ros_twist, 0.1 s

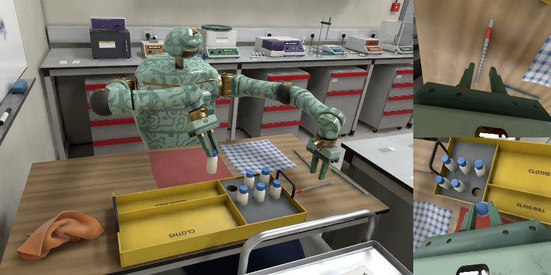R 578 11 953, 51 26 -82, 44 -90 0, 26. L 682 387 869, -1 -1 -100, -100 -7 1, 34. Base. Camera 1433 -330 1462, -84 31 -44, 32 95 5

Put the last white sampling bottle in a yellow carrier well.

right_twist: {linear: {x: 0.080, y: 0.087, z: -0.006}, angular: {x: -0.03, y: -0.01, z: -0.27}}
right_gripper: {position: 0.023}
left_twist: {linear: {x: 0.000, y: 0.000, z: 0.000}, angular: {x: 0.00, y: 0.00, z: 0.00}}
left_gripper: {position: 0.034}
cmd_vel: {linear: {x: 0.000, y: 0.000}, angular: {z: 0.00}}
